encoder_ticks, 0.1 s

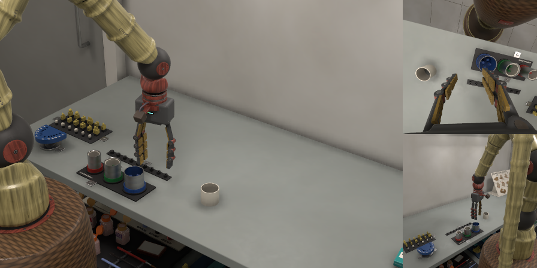R joints 18 -11 45 109 1 38 -32, 412 -120 102, -1 1 -100, -23 97 1, 67. Torso joints 219. Base. Camera -763 -1096 1063, 71 50 -50, 58 -82 0
2252,1923,2557,3284,2058,2484,1681,67,219,0,0,2048

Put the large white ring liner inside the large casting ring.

2318,1968,2547,3235,2045,2493,1626,67,219,0,0,2048
